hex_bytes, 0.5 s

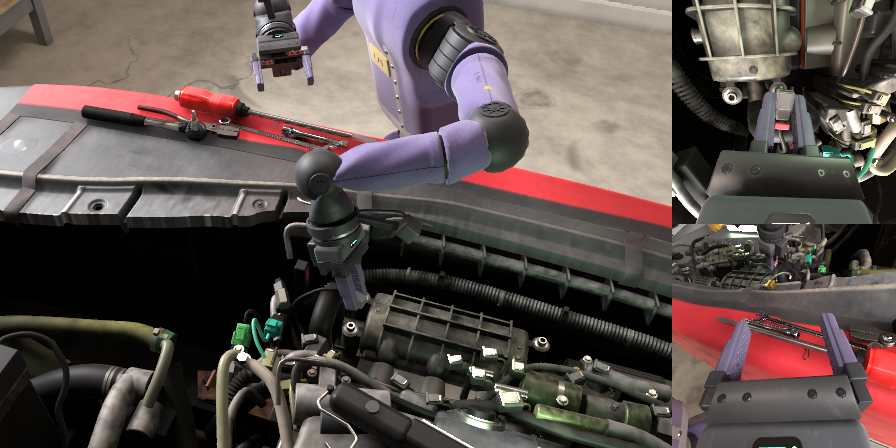R -64 619 912, 17 13 -98, -98 6 -17, 68. L 46 716 558, 28 90 -34, -45 -19 -87, 15. Camera 744, 2 72 69, 100 -3 0

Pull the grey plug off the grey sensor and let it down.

8008007FE8008008000007F97D08E27DE7E0746FFF
